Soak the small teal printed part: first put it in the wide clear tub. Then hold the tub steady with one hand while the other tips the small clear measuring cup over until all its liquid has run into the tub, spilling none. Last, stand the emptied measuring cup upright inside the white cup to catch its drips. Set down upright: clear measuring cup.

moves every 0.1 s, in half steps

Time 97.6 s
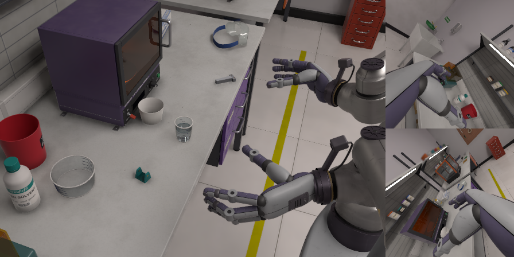C541 R561632460406519527530515594106t516488636i528615637m505616638r482616634 L525631372421512561559484579106t517512636i528385637m506384638r482384634

hold
Lm500501500
Lm500519500r501510502
Lm500542495r504541499
Lm500565476r506569479
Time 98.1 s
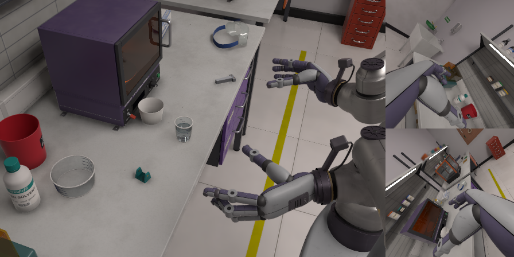C541 R561632460406519527530515594106t516488636i528615637m505616638r482616634 L525631372421512561559484579096t517512636i528385637m506414636r485410636

Li500501500m500559461r505569459
Lr503542463
hold
Lm500504494r500505490
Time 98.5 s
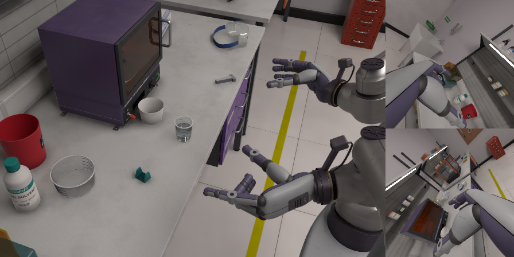C541 R561632460406519527530515594106t516488636i528615637m506616638r482616634 L525631372421512561559484579071t517512636i528386637m505463600r489466596

Li500501500r500503491
L491504503501502502500t500494501i499509501
L474508509501504502500t500489501i499514501
L455514516498508507500t500487501i499514501
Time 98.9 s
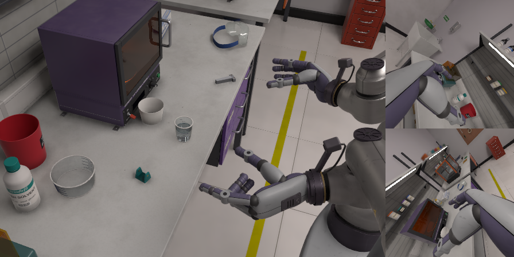C541 R561632460406519527530515594106t516488636i528615637m506616638r482616634 L522632373422512562560484579061t517507637i527394638m506464598r489469588

L440520523496512512500t500488500i499512500
L433526526494518513500t500488500i499511500
L431526526491526516500t500489500i499510500
L435524525488530515500t500496500i500503500r500501500
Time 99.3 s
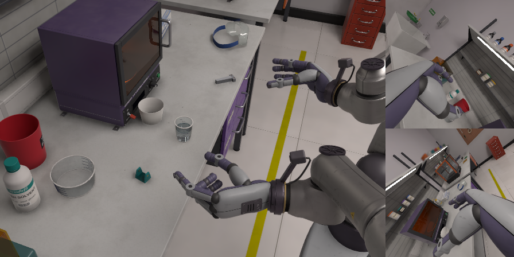C541 R561632460406519527530515594106t516488636i528615637m506616638r482616634 L507637380432507573573496568036t517490637i526410639m505464598r489469588

L439524526488532513500t500486499i499513498m500501496r500501496
L443524524488532508500t500497500i500501500m500500501r500501500
L443524526485534505500t500499500i500502500m500500501r500500501
L448522527484532502500t500503500i501495500
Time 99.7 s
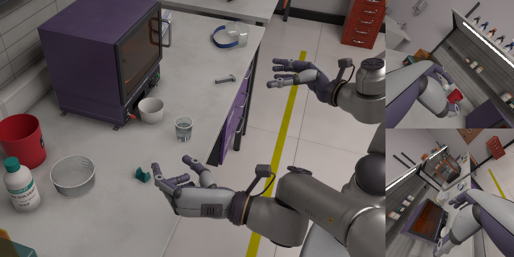C541 R561632460406519527530515594106t516488636i528615637m505616638r482616634 L496642385449510585586506551029t517485637i526414638m505464598r489470587

L449522529481532500500i500498500
L451520530478530499500
L453520529477528500500
L457518530477528500500
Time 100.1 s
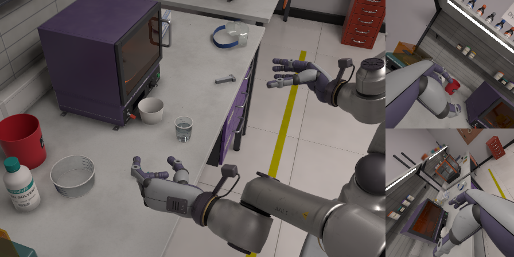C541 R561632460406519527530515594106t516488636i528615637m506616638r482616634 L486647393472526593596512526031t517486637i526412638m505464599r489470588

L460518531474528498500
L464518530474526498500
L466518531473524501500
L467518533472522499500
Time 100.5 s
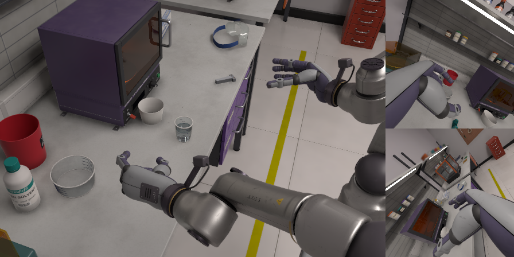C541 R561632460406519527530515594106t516488636i528615637m505616638r482616634 L479652400490544589599514504031t517486637i526412638m506464599r489470588

L470518536473520495500
L471522538473516488500
L472524542475514483500
L477522544475514483500
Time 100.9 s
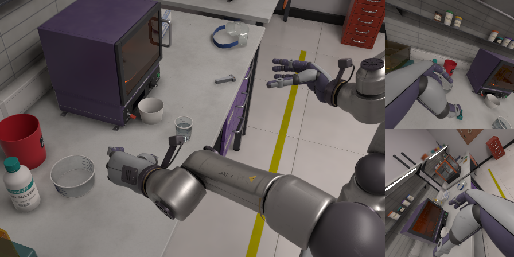C541 R561632460406519527530515594106t516488636i528615637m506616638r482616634 L474657408506561579599504489031t517486637i526412638m505464599r489470588

L480522541473514488500
L485522537471514495500
L490520537470516500500
L494516536468516505500
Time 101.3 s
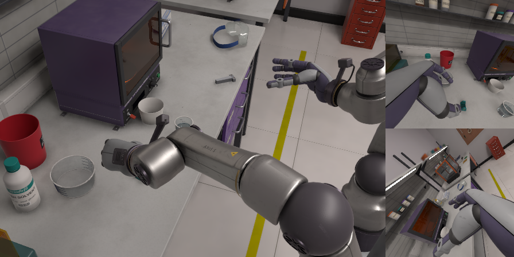C541 R561632460406519527530515594106t516488636i528615637m505616638r482616634 L471662416517576562597497478031t517486637i526412638m505464599r489470588

L497516535467516507500
L501516534467514509500
L501516534467512509500
L504514535468512511500
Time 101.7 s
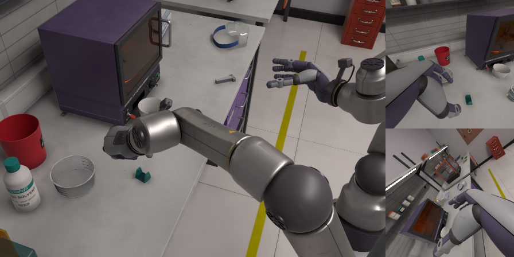C541 R561632460406519527530515594106t516488636i528615637m505616638r482616634 L471666421517589542595496470031t517486637i526412638m506464599r489470588

L506514536469510513500
L507514533469510513500
L509516533467508514500
L511516532467508516500
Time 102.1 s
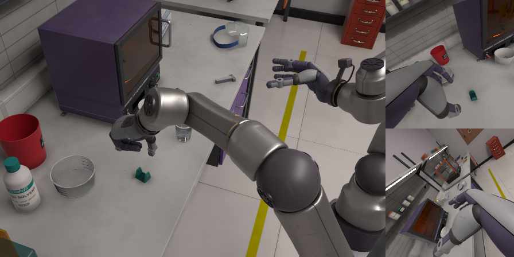C541 R561632460406519527530515594106t516488636i528615637m506616638r482616634 L473670428509598515593497463031t517486637i526412638m505464599r489470588

L511516532467506516500
L511516530468506518500
L511518532468506518500
L511518530469504519500
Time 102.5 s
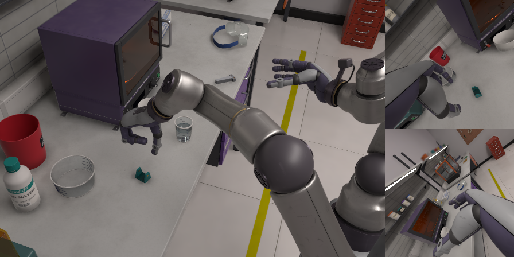C541 R561632460406519527530515594106t516488636i528615637m506616638r482616634 L475674434497600491591499459031t517486637i526412638m505464599r489470588

L511518532469504521500
L512518530469504521500
L511520530469502521500
L512522534472502523500
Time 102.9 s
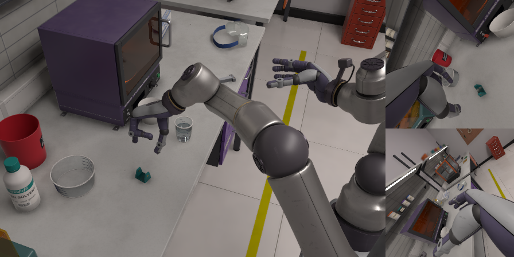C541 R561632460406519527530515594106t516488636i528615637m506616638r482616634 L476677439483594472590504458031t517486637i526412638m506464599r489470588

L513528538473504524500
L515534542473504524500
L515542548474504524500
L513550549479504518500
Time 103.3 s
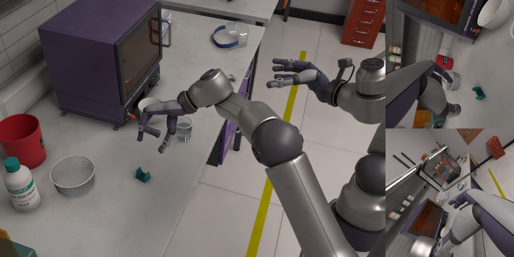C541 R561632460406519527530515594106t516488636i528615637m505616638r482616634 L478685448465581453588511453031t517486637i526412638m506464599r489470588

L510560547485502512500
L506558534491500505500
L496548514496500499500
L494530500497500497500
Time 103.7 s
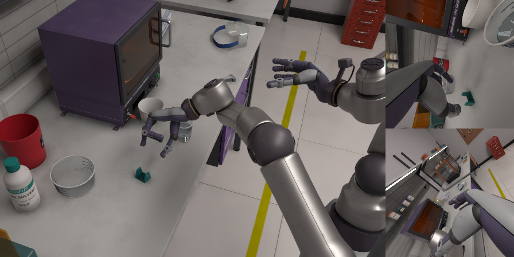C541 R561632460406519527530515594106t516488636i528615637m505616638r482616634 L479696454462577448587510452031t517486637i526412638m505464599r489470588

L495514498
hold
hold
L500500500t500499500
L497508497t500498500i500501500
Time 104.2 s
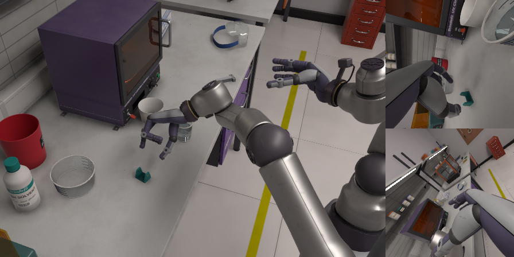C541 R561632460406519527530515594106t516488636i528615637m506616638r482616634 L479697454463577448587510452031t517486637i526412638m506464599r489470588

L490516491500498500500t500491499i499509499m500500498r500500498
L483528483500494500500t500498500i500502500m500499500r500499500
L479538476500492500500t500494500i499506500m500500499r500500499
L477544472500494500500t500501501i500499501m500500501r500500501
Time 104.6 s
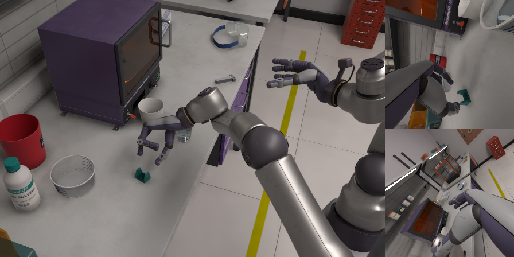C541 R561632460406519527530515594106t516488636i528615637m505616638r482616634 L476701451464577447589510455024t517481636i525417638m506464598r489469587

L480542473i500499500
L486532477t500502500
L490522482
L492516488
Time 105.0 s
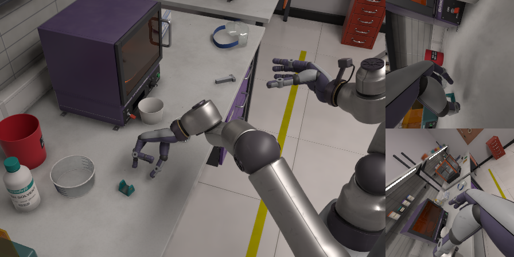C541 R561632460406519527530515594106t516488636i528615637m506616638r482616634 L472709446465577446589510456025t517482637i525416638m505464598r489469588

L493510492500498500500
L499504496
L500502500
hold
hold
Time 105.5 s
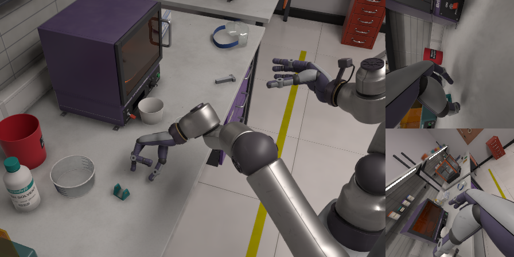C541 R561632460406519527530515594106t516488636i528615637m506616638r482616634 L471711444466577446590510457025t517482637i525416638m505464598r489469588

L496490495
L490480489500502500500
L480466479500504500500
L473460471500504500500
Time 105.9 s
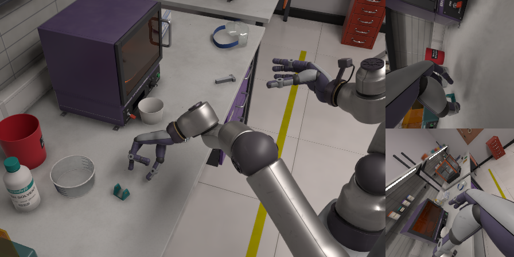C541 R561632460406519527530515594106t516488636i528615637m505616638r482616634 L469707442465576446589510456025t517482637i525416638m505464598r489469588

L465468459500506500500
L458488451500506500500
L461514454500504500500
L470534464
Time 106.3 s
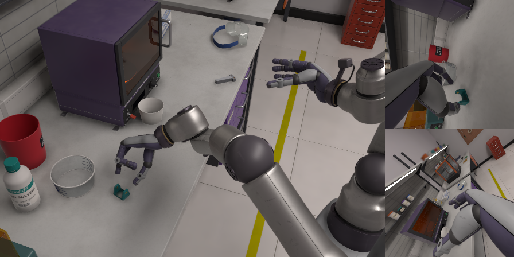C541 R561632460406519527530515594106t516488636i528615637m505616638r482616634 L462704434463576447588510453025t517482637i525416638m505464598r489469588

L480536473
L487526481
L493518487
L495512491
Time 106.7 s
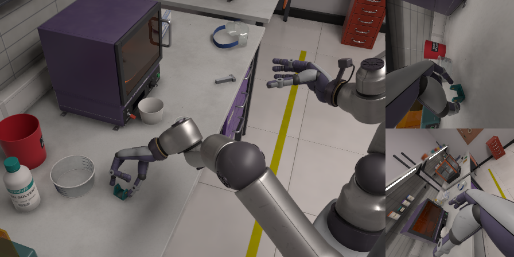C541 R561632460406519527530515594106t516488636i528615637m505616638r482616634 L458711428463576447587510452025t517482637i525416638m506464598r489469588

hold
hold
hold
Lt500494500i500505500
Lt500488500i499511500
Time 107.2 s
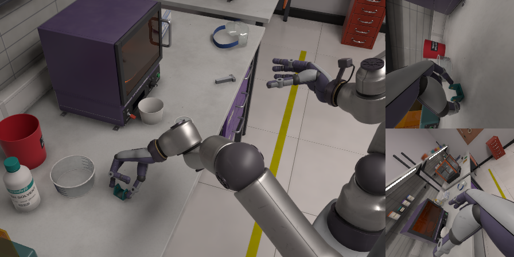C541 R561632460406519527530515594106t516488636i528615637m506616638r482616634 L458711428463576447587510452024t517481637i525417638m505464598r489469588

Lt500488500i499512500
Lt500499500i500501500
Lt501497499i500503499m500501498r500500498
Lt501493498i499508498m500502495r500502495
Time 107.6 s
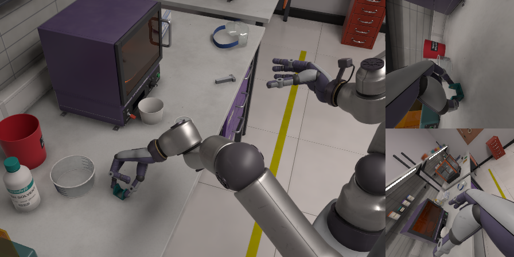C541 R561632460406519527530515594106t516488636i528615637m506616638r482616634 L458711428463576447587510452014t517474637i525423638m506464597r489469587

Lt501491498i499510498m500502495
Lt501490498i499511497m500502495r500501495
Lm500502495r500501495
Lt501490498m500502495r500501495
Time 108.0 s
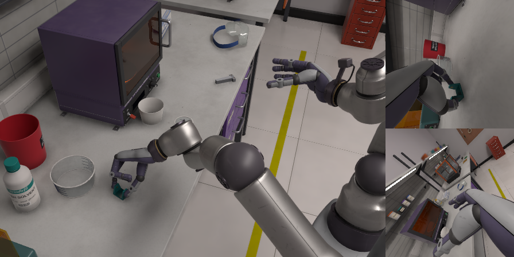C541 R561632460406519527530515594106t516488636i528615637m506616638r482616634 L458711428463576447587510452011t516474637i525425638m506467591r489471580

Lm500502495r500501495
L498492501m500501495r500501495
L498478501t502489498m500501495r500501495
L490458501500504500500m500501495r500500495
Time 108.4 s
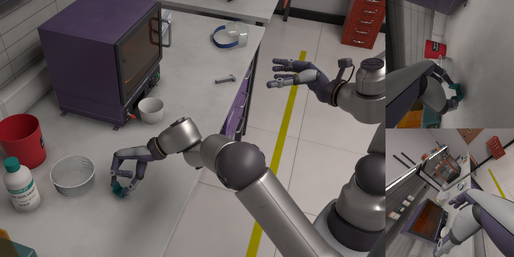C541 R561632460406519527530515594106t516488636i528615637m506616638r482616634 L457708428463576447587509452010t516473637i525425638m505469585r489473574

L478438503500512500500
L461432505502522499500m500500496r500499497
L446434508502530499500
L427444511500536500500
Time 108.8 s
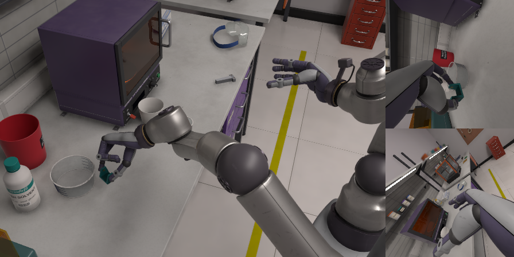C541 R561632460406519527530515594106t516488636i528615637m505616638r482616634 L449696429456577454579510440010t516473637i525425638m506469581r489472571

L415456513500538500500i499510498m500499498
L408472511500538500500
L407488513503536501500
L412506514503528501500
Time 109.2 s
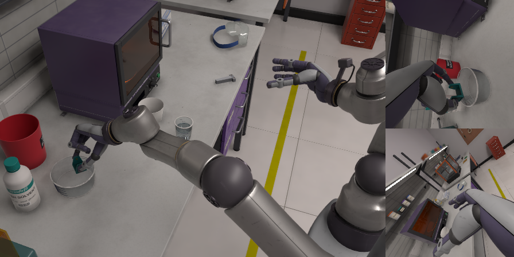C541 R561632460406519527530515594106t516488636i528615637m505616638r482616634 L430689433445577467560510421010t516473637i525424638m505468579r489472571

L424518512500514500500
L443526512500506500500
L465530508
L480524505
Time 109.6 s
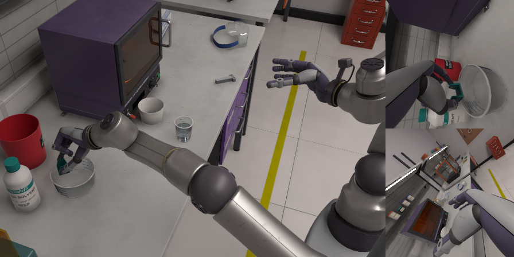C541 R561632460406519527530515594106t516488636i528615637m506616638r482616634 L417694435443577471555510417010t516473637i525424638m505468579r489472571

L494512502
L498504501
hold
hold
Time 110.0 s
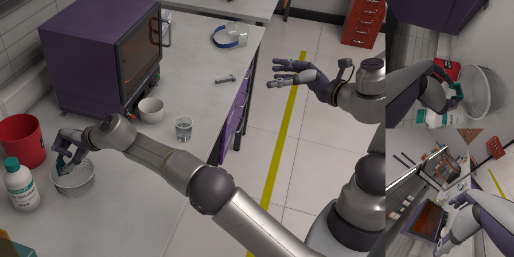C541 R561632460406519527530515594106t516488636i528615637m505616638r482616634 L416695435443577472555510417010t516473637i525424638m505468579r489472571

L502508499
L502516499
L502526499
L502536499
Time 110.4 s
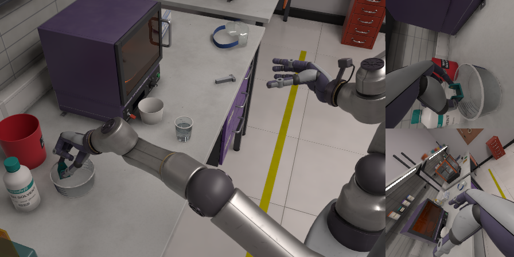C541 R561632460406519527530515594106t516488636i528615637m505616638r482616634 L417698435443577472555510417010t516473637i525424638m506468579r489472571

L502540499
L500540500t503490498
L500532500
L500526500
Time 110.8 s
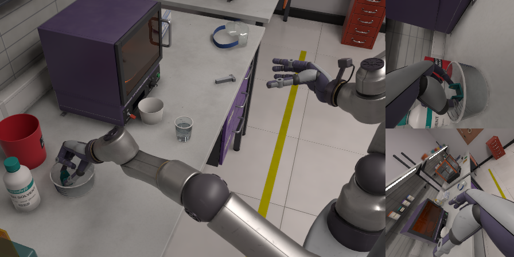C541 R561632460406519527530515594106t516488636i528615637m505616638r482616634 L417707435443577471555510417010t517473637i525424638m506468579r489472571

L500518500
L500516500
L500510500
L500508500
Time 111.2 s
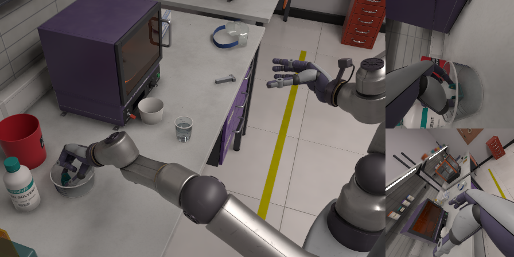C541 R561632460406519527530515594106t516488636i528615637m505616638r482616634 L417710435443577472555510417011t517473637i525424638m505468579r489472571

hold
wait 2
Rm500499500
Rm500486501r501492501
Rm500452492r503464500
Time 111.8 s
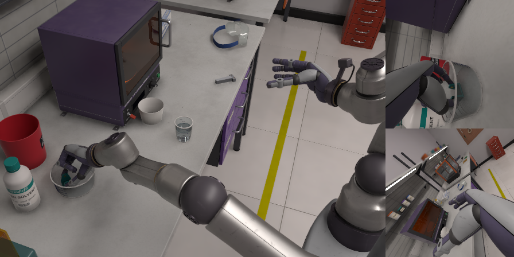C541 R561632460406519527530515594106t516488636i528615637m505612638r483614634 L417710435443577472555510417011t517473637i525424638m505468579r489472571

Rm500438480r506435483
Rm500441464r505432465
Rm500467472r503452457
Rr501480475
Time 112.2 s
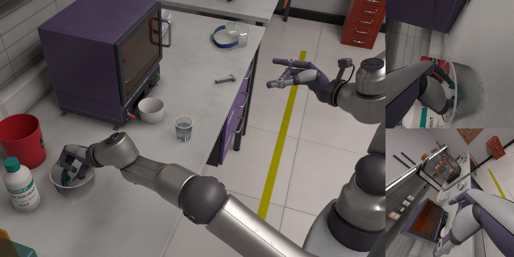C541 R561632460406519527530515594074t516488636i528615637m505542608r489539604 L417710435443577472555510417011t517473637i525424638m506468579r489472571

Rm500494491r500494490
Rr500497493
R497504503t500505501i499494501 Lt501495499i500505499
R491512512500498500500t500511501i499489501 Lt499500500i500501500
